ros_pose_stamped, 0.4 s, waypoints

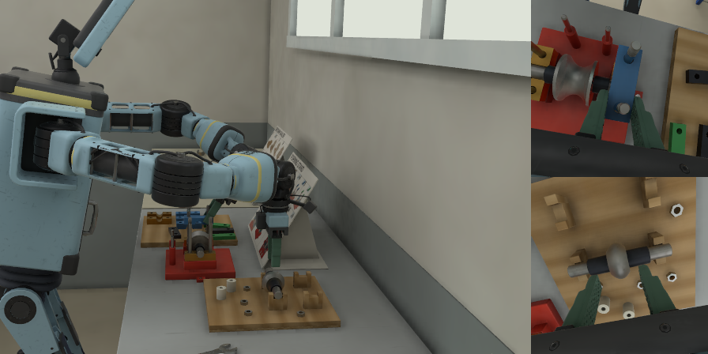R 509 -326 121, 0 -1 -100, -14 -99 1, 47. L 414 31 127, -51 8 -86, 14 99 1, 28. Base. Camera 70 -1742 648, 27 94 -22, 96 -27 3
right_pose: {position: {x: 0.5087, y: -0.3264, z: 0.1212}, orientation: {x: 0.998, y: -0.069, z: -0.002, w: 0.007}}
right_gripper: {position: 0.0468}
left_pose: {position: {x: 0.4136, y: 0.0311, z: 0.1268}, orientation: {x: -0.068, y: -0.961, z: -0.025, w: 0.267}}
left_gripper: {position: 0.0278}
base: {forward: 0.0000, left: 0.0000, turn_left: 0.000}

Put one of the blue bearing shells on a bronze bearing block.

right_pose: {position: {x: 0.5083, y: -0.3262, z: 0.1215}, orientation: {x: 0.998, y: -0.069, z: -0.001, w: 0.007}}
left_pose: {position: {x: 0.4135, y: 0.0313, z: 0.0847}, orientation: {x: -0.068, y: -0.961, z: -0.025, w: 0.267}}
left_gripper: {position: 0.0159}
base: {forward: 0.0000, left: 0.0001, turn_left: 0.000}
